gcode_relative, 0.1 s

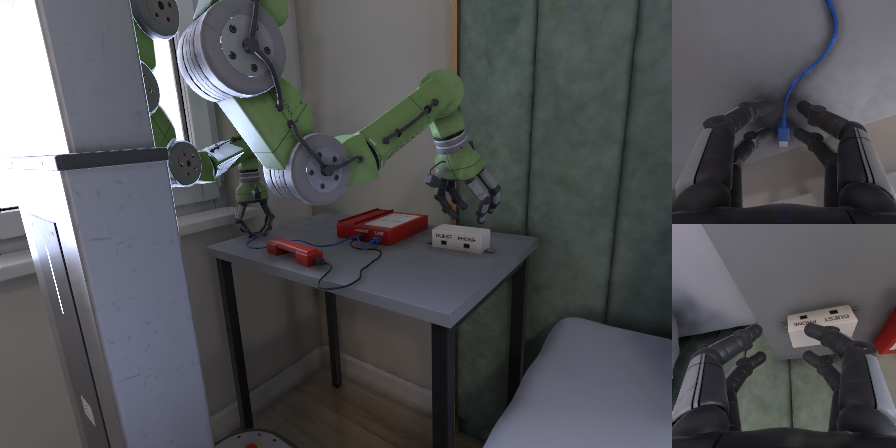R 490 -284 831, 41 -9 -91, 20 98 0, 46, tips 19 -31 147, 18 31 146, -18 31 147, -18 -31 147. L 381 325 739, 0 0 -100, -90 44 0, 26, tips 18 21 147, 18 -20 147, -18 -21 146, -18 20 146. Base. Camera -277 -592 1007, 72 65 -23, 66 -75 -7

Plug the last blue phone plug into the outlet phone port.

T1 G91 G1 X0.0 Y0.0 Z0.0 A0.0 B0.0 C0.0 S45.6
T2 G91 G1 X0.5 Y0.0 Z-1.2 A0.0 B0.0 C0.0 S26.3
